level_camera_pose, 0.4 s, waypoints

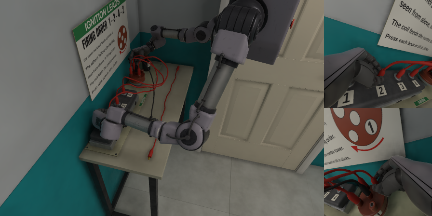R -161 715 1164, -23 54 -81, -97 -2 26, 12, tips 14 33 124, 22 62 126, 5 59 125, -12 43 55, -28 41 51. L -248 735 763, 21 55 81, 97 1 -26, 12, tips 14 -34 124, 22 -62 126, 5 -59 126, -12 -43 56, -28 -41 51. Base. Camera 1647, 0 68 74, 100 -1 0
R460679541477554419403498526012t500500500i500500500m500500500r500500500l500500500 L438684441521555581597501474012t500500500i500500500m500500500r500500500l500500500 B500500500

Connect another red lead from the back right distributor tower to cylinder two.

R462673546477555419403496525026t500493500i501508499m500508500r500499505l500498503 L437678434520557580597502475027t500508500i501493500m500491499r500501504l500502503
